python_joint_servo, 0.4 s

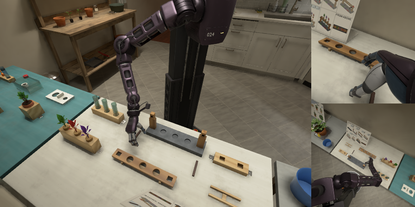R joints -38 56 -8 86 -34 -12 140, 283 -445 65, 32 30 -90, 70 -72 1, 70, tips 13 -2 104, 20 80 105, 6 81 105, -9 34 55, -18 33 50. Torso joints 866. Base. Camera 774 -529 724, -71 24 -66, 33 95 0
arm.servo_j([-0.661, 0.978, -0.140, 1.502, -0.589, -0.214, 2.447])
arm.gripper.move(0.070)
arm.move_thumb(0.013, -0.002, 0.104)
arm.move_index(0.020, 0.080, 0.105)
arm.move_middle(0.006, 0.081, 0.105)
arm.move_ring(-0.009, 0.034, 0.055)
arm.move_little(-0.018, 0.033, 0.050)
torso.move(0.866)
base.move(0.000, 0.000, 0.000)

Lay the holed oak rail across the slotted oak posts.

arm.servo_j([-0.106, 1.163, -0.687, 1.329, -0.158, -0.250, 2.262])
arm.move_index(0.020, 0.081, 0.105)
